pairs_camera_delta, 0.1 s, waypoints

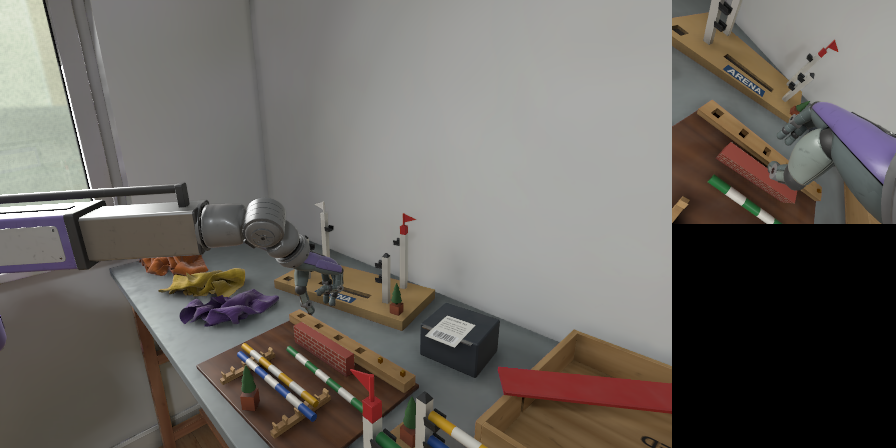R -32 161 802, 9 96 26, 72 -24 65, 35, tips 15 23 122, 23 72 123, 6 72 123, -9 31 78, -18 32 70. Base. Camera 512, -4 -95 -30

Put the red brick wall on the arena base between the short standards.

position x=+1 y=+31 z=-18 rotation rx=+1.8 ry=+0.1 rz=+2.2 grip=+1 thumb thumb_x=+0 thumb_y=+0 thumb_z=+0 index index_x=+0 index_y=+0 index_z=+0 middle middle_x=+0 middle_y=+0 middle_z=+0 ring ring_x=+0 ring_y=+0 ring_z=-1 little little_x=+0 little_y=+0 little_z=+0 | base forward=+0 left=+0 turn_left=+0.0
